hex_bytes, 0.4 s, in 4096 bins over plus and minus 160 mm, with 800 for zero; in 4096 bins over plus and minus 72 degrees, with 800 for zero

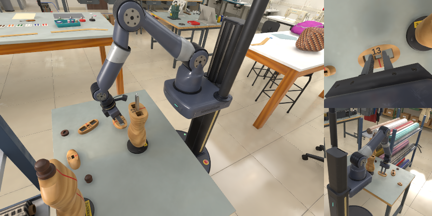R -177 647 638, 28 94 18, 56 0 -83, 27. Base. Camera 1448, 6 65 76, 100 -9 0

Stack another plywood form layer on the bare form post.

89A8575618707E2640FFF800800800
